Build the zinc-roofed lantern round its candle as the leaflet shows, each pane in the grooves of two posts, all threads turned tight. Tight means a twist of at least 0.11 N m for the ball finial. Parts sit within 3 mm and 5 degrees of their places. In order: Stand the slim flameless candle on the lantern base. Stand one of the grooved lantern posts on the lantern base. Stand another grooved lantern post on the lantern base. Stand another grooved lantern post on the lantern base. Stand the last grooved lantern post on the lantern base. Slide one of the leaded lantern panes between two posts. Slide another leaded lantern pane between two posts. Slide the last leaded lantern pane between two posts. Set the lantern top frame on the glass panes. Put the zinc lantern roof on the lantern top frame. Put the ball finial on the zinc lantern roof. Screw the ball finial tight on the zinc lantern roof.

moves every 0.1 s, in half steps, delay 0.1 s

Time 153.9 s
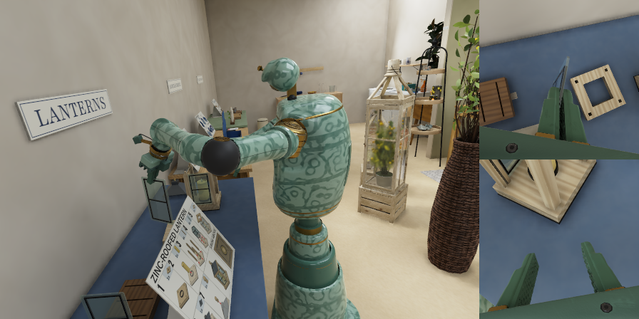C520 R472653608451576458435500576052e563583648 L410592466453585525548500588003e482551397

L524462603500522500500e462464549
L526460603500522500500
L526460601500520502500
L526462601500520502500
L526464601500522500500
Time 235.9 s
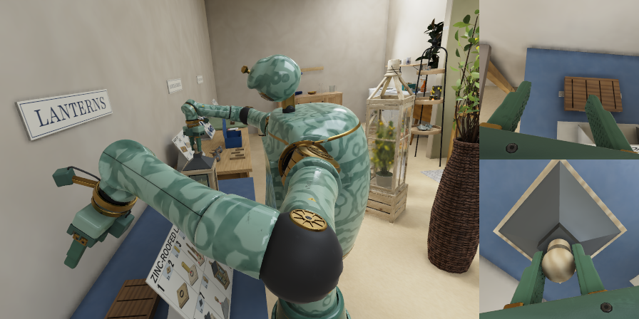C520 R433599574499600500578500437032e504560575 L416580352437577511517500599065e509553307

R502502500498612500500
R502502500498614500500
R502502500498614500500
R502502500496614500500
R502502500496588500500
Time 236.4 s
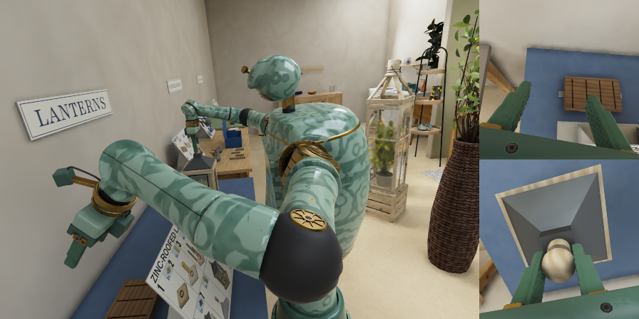C520 R433599574500600501486501401032e504562575 L416580352437577511517500599065e509553307

R502502500496544500500
R502502498498512500500
hold
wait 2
R500500500500500500500
hold
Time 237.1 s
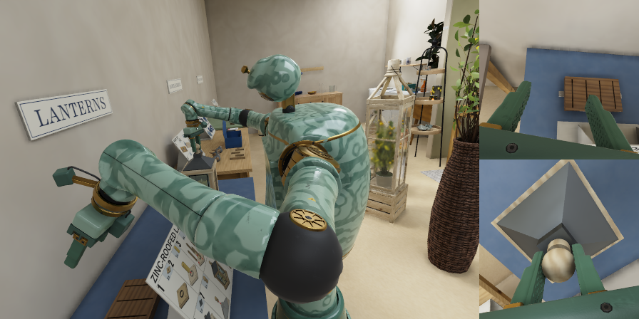C520 R433599574500600500457500410032e503563575 L416580352437577511517500599065e509553307

hold
hold
R502500500500500500510
hold
hold
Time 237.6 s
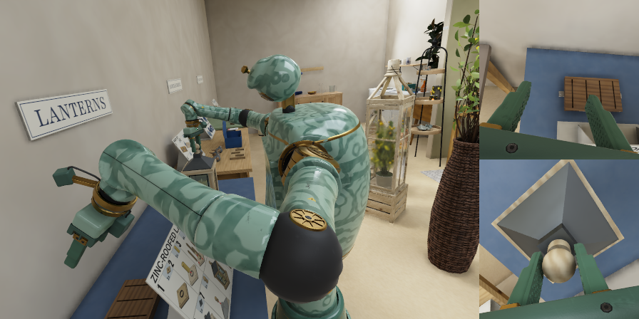C520 R433599574500600500457501410042e503563575 L416580352437577511517500599065e509553307

hold
R500498500500498500500
R500498500498466500500
R502500500498422500500
R502500500500394500500
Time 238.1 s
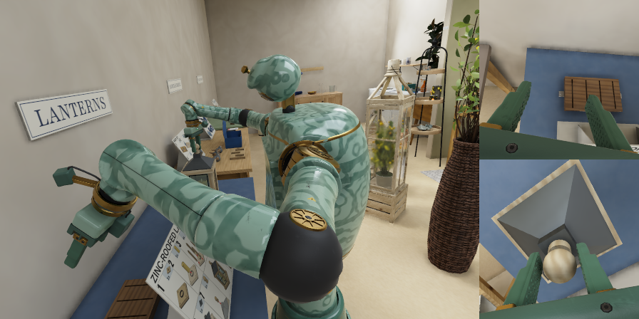C520 R433599574500600500472500404042e503562575 L416580352437577511517500599065e509553307

R502500500502386500500
R500500500500386500500
R500500500500388498500
R500500500502388498500
R502498498502386500500
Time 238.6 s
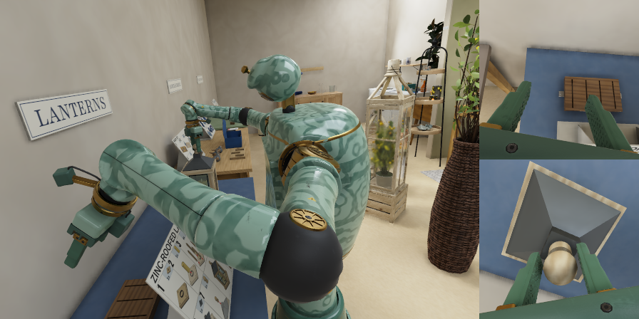C520 R433600574501600500567499426042e503561575 L416580352437577511517500599065e509553307

R502498500500386500500
R502498500500386498500
R500500500502386498500
R500500500502386500500
R500498500500386500500
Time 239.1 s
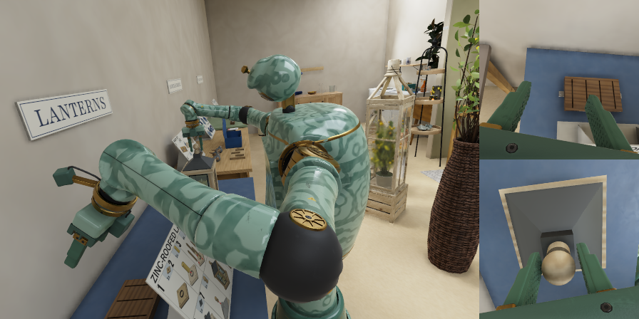C520 R433600574502600501598498520042e504559575 L416580352437577511517500599065e509553307

R502498500500386498500
R502500500502386500500
R500500500502388500500
R500498500500386500500
R500498500500386498500
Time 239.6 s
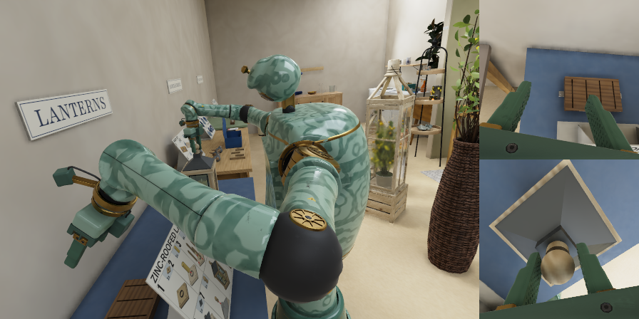C520 R433600574500600502533498594042e505557575 L416580352437577511517500599065e509553307

R500500502502386498500
R500500500502386498500
R502498500500388500500
R502498500500388500500
R500500500500386498500
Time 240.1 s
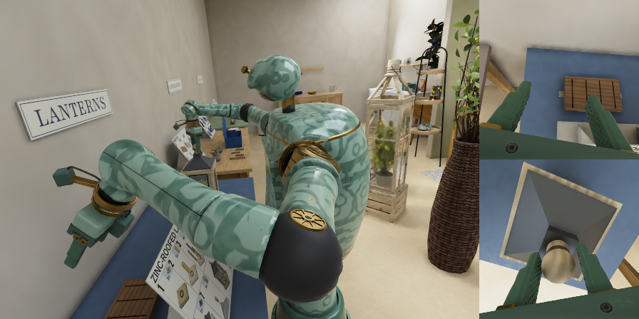C520 R433600574499600502436498577042e505556575 L416580352437577511517500599065e509553307

R500500500500386498500
R500498500500386498500e502488500 Le500500502
R502500500502388500500
R502498500502420500500
R502500500500464500500
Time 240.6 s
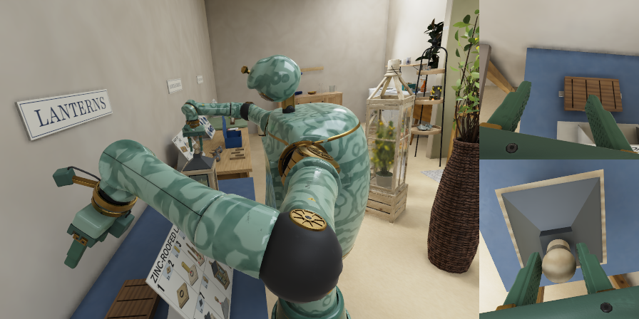C520 R433600574499600501401499487042e506554575 L416580352437577511517500599065e509553307

hold
R500500500500500500460
R500498500500500500460
R500498498500500500463
hold
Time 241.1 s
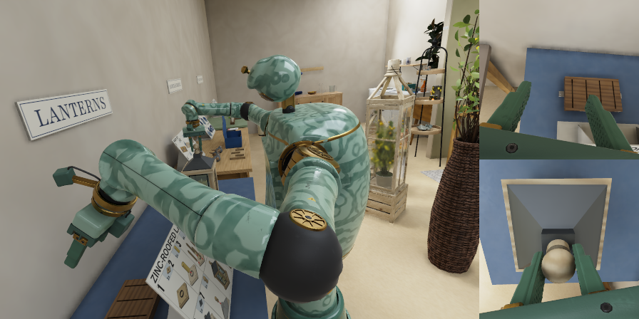C520 R433600574499600500402499478032e506554575 L416580352437577511517500599065e509553307

R502498500500502500500
R502498500500534500500
R502498500500578500500
R502498500498604500500
R502498500498612502500
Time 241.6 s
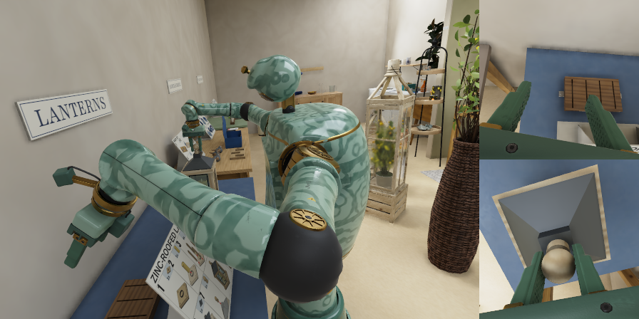C520 R433600574499600501401499515032e506554575 L416580352437577511517500599065e509553307

R502500500500614502500
R500498500500614502500
R500498500500614502500
R502500500500614502500
R502500500500614502500
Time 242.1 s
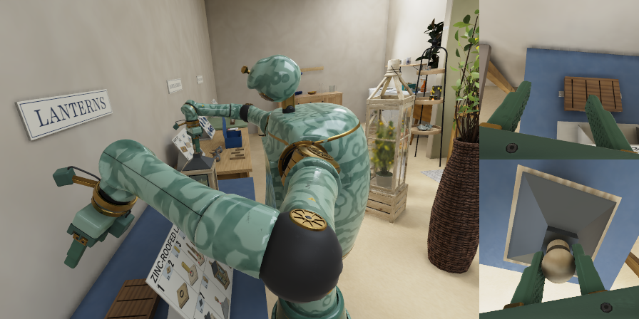C520 R433600574500600502462499592032e505556575 L416580352437577511517500599065e509553307

R502500500500614502500
R500500500500612502500
R500500500500612502500
R500500500498614502500e496500500
R500500500498614502500
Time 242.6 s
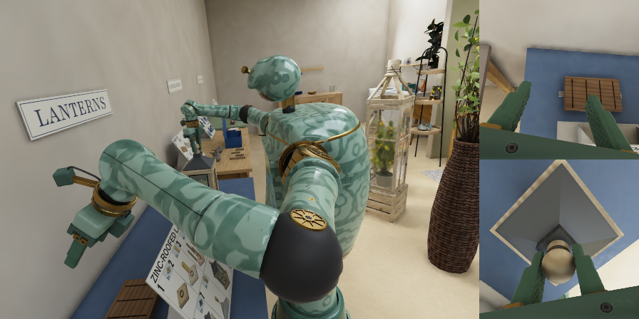C520 R434600574501600502559498581032e504558575 L416580352437577511517500599065e509553307

R500500500498614502500
R502500500500614502500
R502500500500614502500
R500500500498612504500
R500500500500614504500
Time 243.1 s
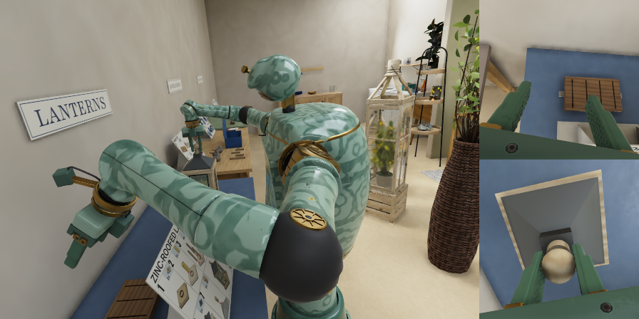C520 R434600574502600501600498490032e503559575 L416580352437577511517500599065e509552307

R500500500500614502500
R500500502500614502500
R500502502500614502500
R502502500500614502500
R502500500502614502500
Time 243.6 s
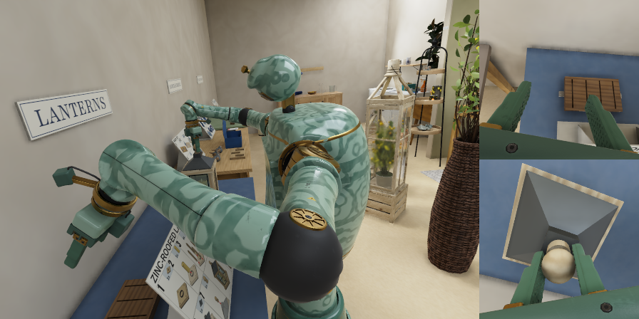C520 R433600574501600499543498410032e503561575 L416580352437577511517500599065e509552307

R502500502502612502500
R500500502500612502500e506500503
R502500500500580500500
R502500500500538500500
hold
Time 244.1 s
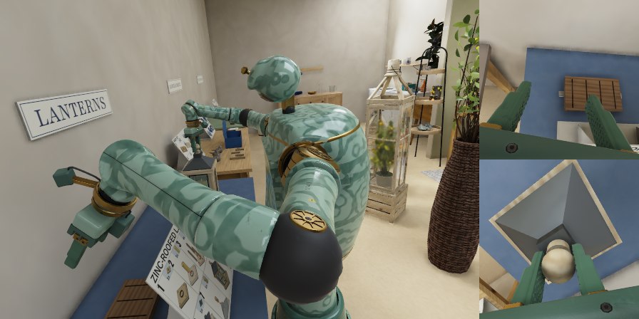C520 R433600574500600499459499409032e504562575 L416580352437577511517500599065e509553307

hold
R502500500502500500510
hold
hold
hold
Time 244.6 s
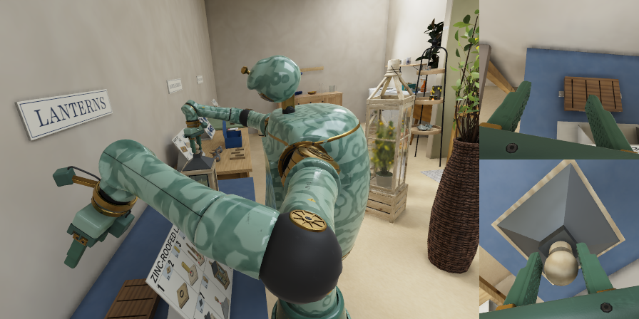C520 R434600574500600500457500410042e504562575 L416580352437577511517500599065e509553307

R500498500500498500500
R500498500500466500500
R500498498500422500500
R500498500500394500500
R500500500502388500500
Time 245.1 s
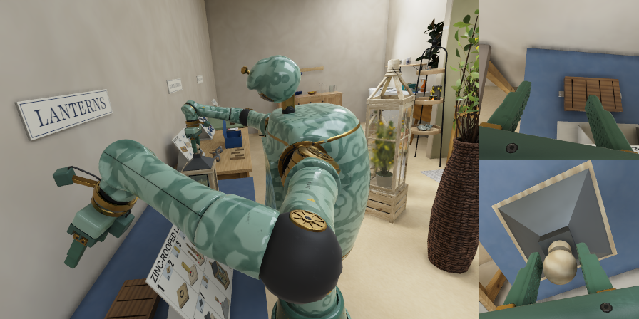C520 R433600574500600500492500400042e504562575 L416580352437577511517500599065e509553307

R500500500502386500500
R502500500502386500500
R502498500500386500500
R502498500500386502500
R500498500502386502500
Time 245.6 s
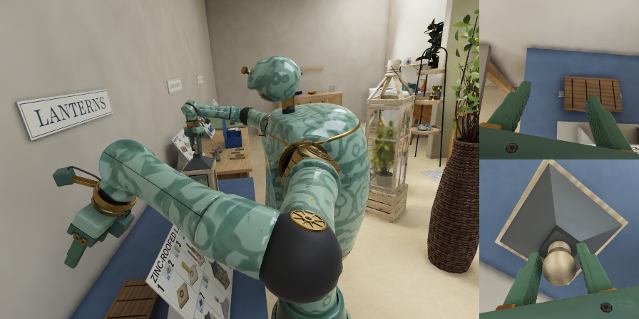C520 R433600574500600499582500442042e504560575 L416580352437577511517500599065e509553307

R500498500502386500500
R500498500502386500500
R502500500502386500500
R502500500502386502500
R502498500502386502500
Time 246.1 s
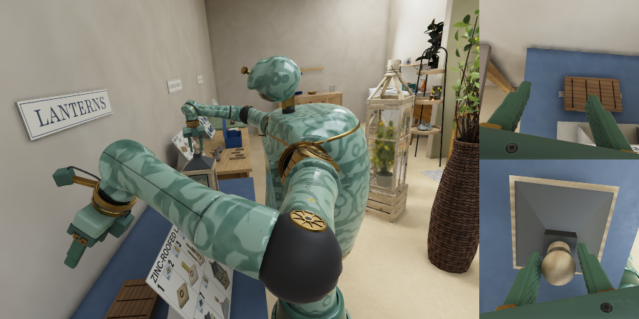C520 R433600574500600499591500541042e504559575 L416580352437577511517500599065e509553307

R502498500502386500500
R500498500502386500500
R500498498500386500500
R500500500500386500500
R500498500502386500500
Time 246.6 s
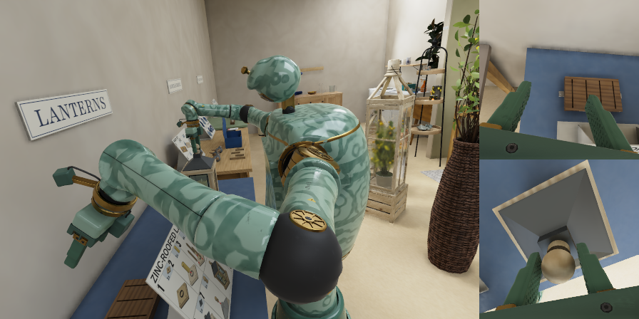C520 R434600574500600499511501599042e505557575 L416580352437577511517500599065e509553307

R502500500502386500500
R502498500502386500500
R502498500500388500500
R500498500500386500500
R500500500502386502500
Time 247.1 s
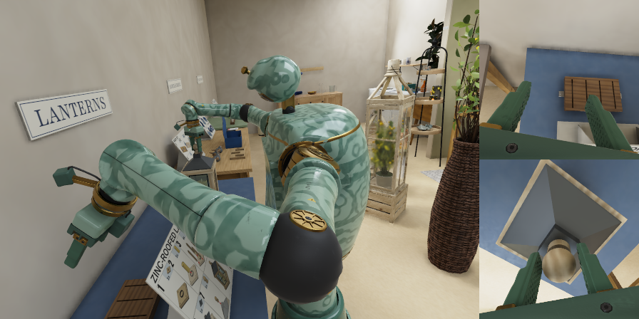C520 R434600574500600499421501561042e505556575 L416580352437577511517500599065e509553307

R500500500502386502500e504490498
R502498500502388500500
R502498500500420500500
R500500500500464500500
R500500500500492500500
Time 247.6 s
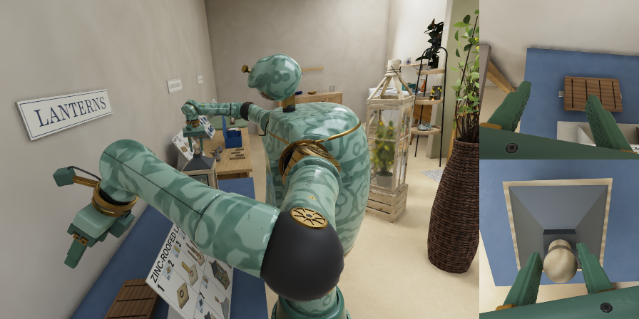C520 R434600574500600499402500478042e505554575 L416580352437577511517500599065e510552307

R500500500500500500460
R502498500500500500460
R502498500500500500490
R502498500500500500490
R502498500500502500490
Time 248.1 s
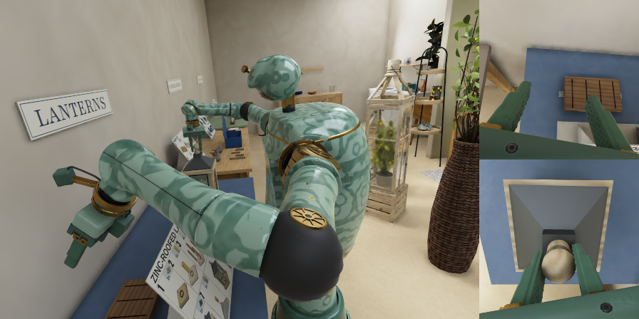C520 R433600574500600499403500477032e505554575 L416580352437577511517500599065e510552307

R502498500500534500500
R502498498500578500500
R502498498498604498500
R500498500498612500500
R500500500498614500500
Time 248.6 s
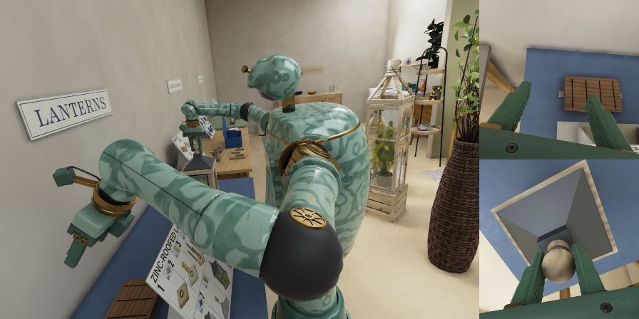C520 R433600574500600500405500532032e505555575 L416580353437577511517500599065e510552307

R502500500498614500500
R502498498498614500500
R502500498498614500500
R500500498496614500500
R502500500496612500500
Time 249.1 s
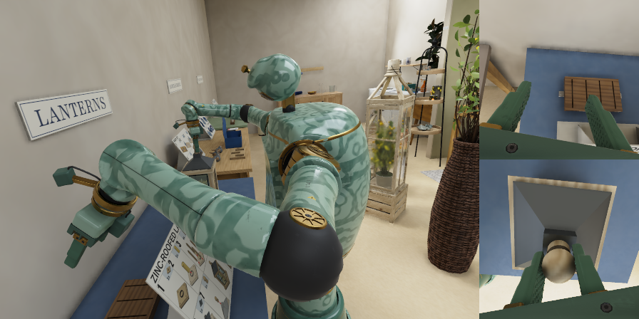C520 R434600574500600500480500598032e505557575 L416580353437577511517500599065e510552307

R500500500496612500500
R500500500496614500500
R500500498496614500500e502498502
R500500498498614502500
R500500500498612502500
